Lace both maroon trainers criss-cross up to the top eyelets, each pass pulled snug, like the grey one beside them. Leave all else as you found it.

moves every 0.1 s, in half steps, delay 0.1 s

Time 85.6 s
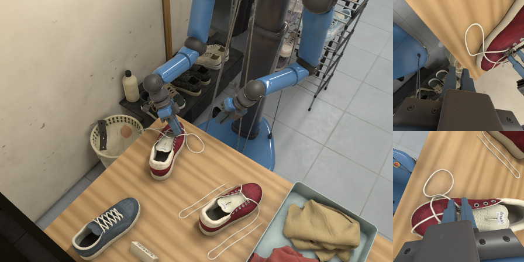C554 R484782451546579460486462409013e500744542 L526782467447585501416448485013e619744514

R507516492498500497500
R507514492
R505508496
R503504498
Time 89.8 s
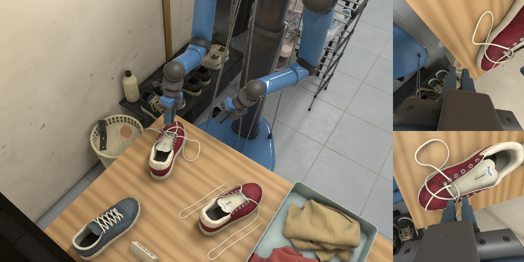C554 R473772457489595470442469424015e506745544 L526782467447585501416448485013e619744515

R455498524504570482500
R455496524504572482500
R454498522504572482500
R454498522505570484500
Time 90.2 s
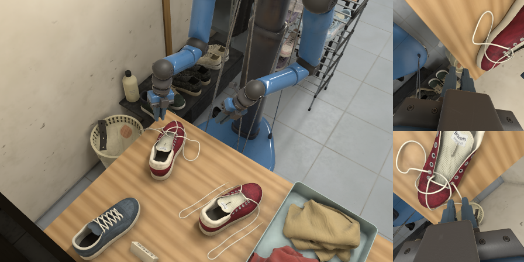C554 R463772462489597479408482466015e502744541 L526782467447585501416448485013e619744515

R459498519503562488500
R465498516503554490500
R475498514502540493500
R484498509501524494500
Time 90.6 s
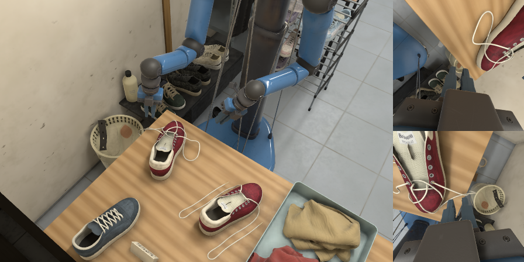C554 R454772466491599487401493512015e498743537 L526782466447585501416448485013e619744515

R494498505500512497500
hold
hold
R504506502496488488496
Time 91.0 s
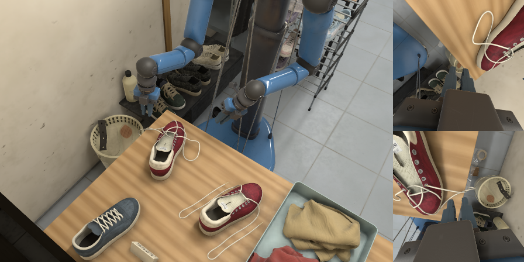C554 R452771467492599488403495524015e497743537 L526782467447585501416448485013e619744514

R508514504491478474500
R512520509480470460500
R516524511470464450500
R515524514457466450500
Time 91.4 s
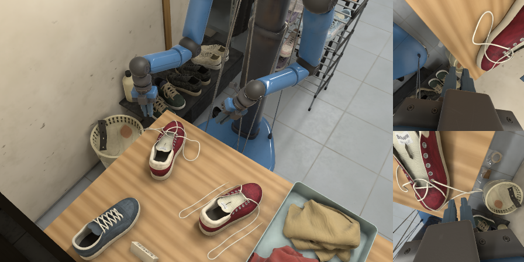C554 R454775468518596478402519505011e493743539 L526782466447585501416448485013e619744514

R514522515445472454500
R516522515436482458500
R518524511435492464500
R522534499449500476500
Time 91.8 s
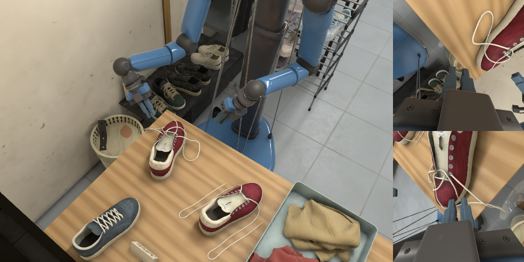C554 R456780471550573453414544476011e492744545 L526782467447585501416448485013e619744514

R525540484465504486500
R524538479482502493500
R520530480
R510516487
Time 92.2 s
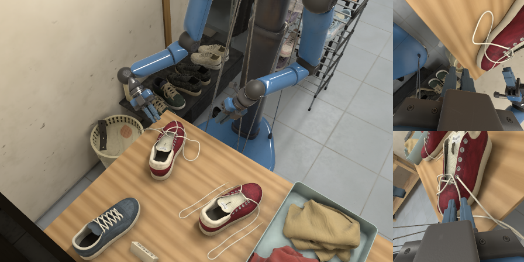C554 R462788469558549435420547463011e494744548 L526782467447585501416448485013e619744515

hold
hold
hold
hold
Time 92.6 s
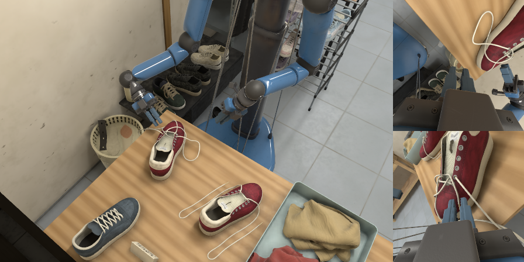C554 R463790467558549435420547464011e494744548 L526782467447585501416448485013e619744514

hold
R508504494497506500500
R513508488494512499500
R515510486496508498500
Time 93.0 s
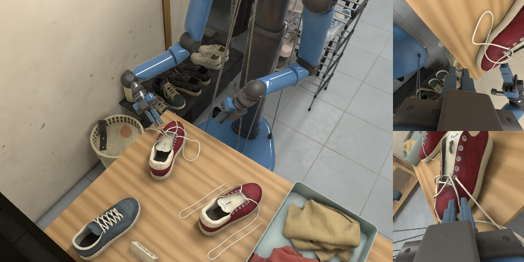C554 R464791467556548433419547465011e495745549 L526782466447585501416448485013e619744514

R512508486
R509508488
R506506491
hold
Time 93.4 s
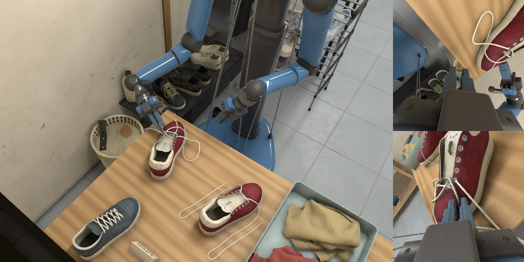C554 R466792464555547431418547467011e497745549 L526782467447585501416448485013e619744514

hold
R502502499500500500489
hold
hold
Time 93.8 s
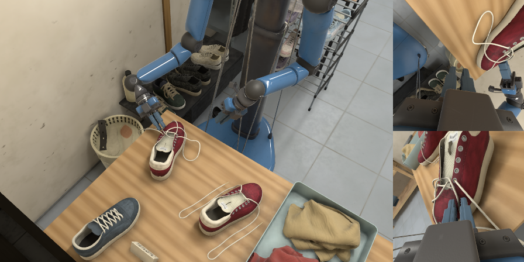C554 R466792464555547431418547467011e497745549 L526782467447585501416448485013e619744514

hold
hold
hold
hold
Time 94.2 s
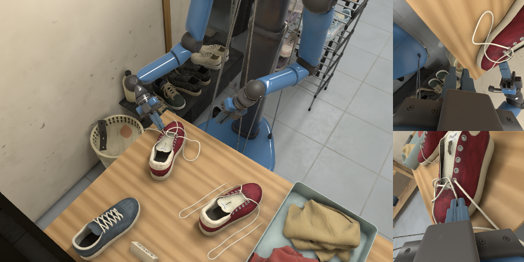C554 R466793464555547431418547467002e497745549 L526782467447585501416448485013e619744514

R498496504
R496488508
R493476510
R492470509
R496478505
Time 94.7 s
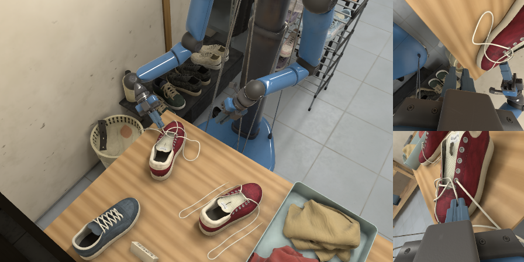C554 R465789465555547431418547467002e497745550 L526782467447585501416448485013e619744514

hold
hold
hold
hold
R493492498507490522500
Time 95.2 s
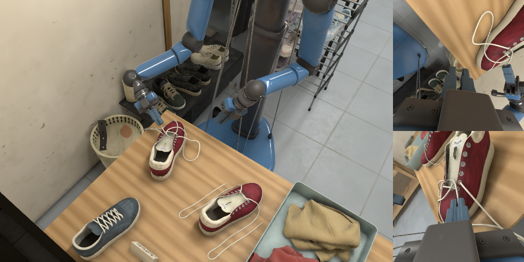C554 R465787466555547431418547467002e498745550 L526782467447585501416448485013e619744514

R488486497513478543500
R486482495517472552500
R485482494517472555500
R485480494515470556500
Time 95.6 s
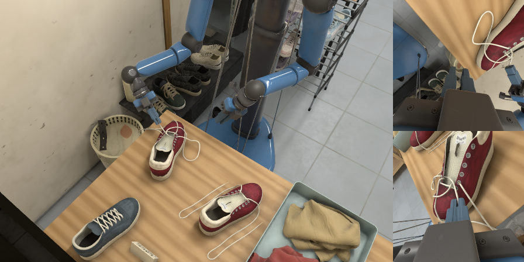C554 R463785465549566443413528458002e497745548 L526782467447585501416448485013e619744514

R484480495515470556500
R484480495513470558500
R485480496512470556500
R484482495512470556500
